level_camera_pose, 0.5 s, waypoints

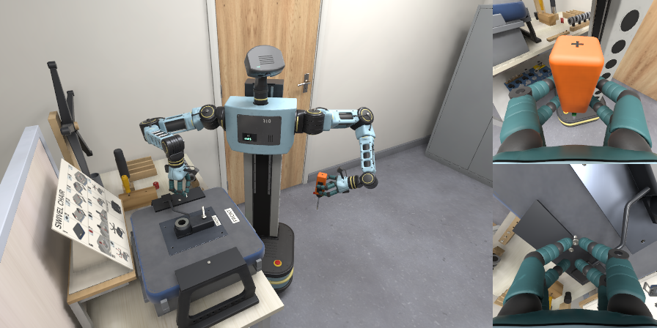R -285 708 938, 1 100 0, -26 0 -97, 8, tips 19 -11 131, 19 13 131, -19 7 130, -19 -15 131. L 350 821 1110, -85 39 35, 38 0 93, 35, tips 18 27 130, 19 -24 130, -19 -25 130, -19 26 131. Base. Camera 1635, -1 52 85, 100 2 0
R429677485501600500474500403008t500500500i500500500m500500500r500500500 L587705527415539535538500593035t500500500i500500500m500500500r500500500 B500500500

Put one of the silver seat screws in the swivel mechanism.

R428677486501600500474500403000t500502499i500497499 L587705528415540535538500593021t500472489i503538480m503541477r503460479 B511505503
